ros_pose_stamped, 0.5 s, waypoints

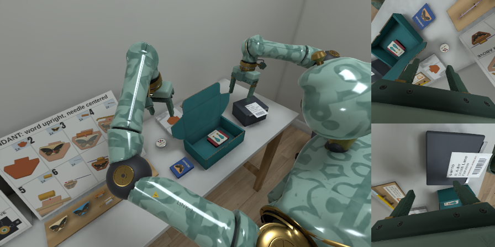R 588 -202 919, -1 25 -97, -100 0 1, 89. L 617 182 1030, 9 -12 -99, 78 62 -1, 62. Base. Camera 160 382 1430, 61 -39 -69, -61 -79 -10
right_pose: {position: {x: 0.5878, y: -0.2024, z: 0.9192}, orientation: {x: -0.701, y: 0.702, z: 0.094, w: 0.087}}
right_gripper: {position: 0.0889}
left_pose: {position: {x: 0.6175, y: 0.1822, z: 1.0296}, orientation: {x: 0.433, y: 0.898, z: -0.036, w: 0.068}}
left_gripper: {position: 0.0619}
base: {forward: 0.0000, left: 0.0000, turn_left: 0.000}

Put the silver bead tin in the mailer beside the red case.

right_pose: {position: {x: 0.5881, y: -0.2025, z: 0.9192}, orientation: {x: -0.701, y: 0.702, z: 0.094, w: 0.087}}
left_pose: {position: {x: 0.6932, y: 0.1749, z: 0.9437}, orientation: {x: 0.588, y: 0.805, z: -0.043, w: 0.066}}
base: {forward: -0.0003, left: -0.0004, turn_left: 0.001}
